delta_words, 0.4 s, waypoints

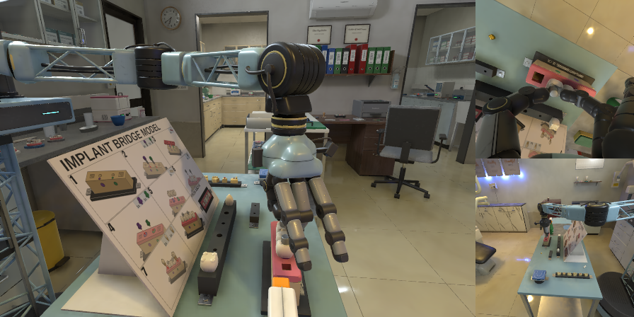R 87 261 432, 0 100 0, 27 0 -96, 17, tips 0 -22 158, 30 124 157, 0 19 160, -30 125 157. Camera 1224, 0 29 96, 100 1 0

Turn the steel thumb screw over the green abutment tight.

R down 2 tipaway 0 close 10t500505500i500500500m500495500r500500500
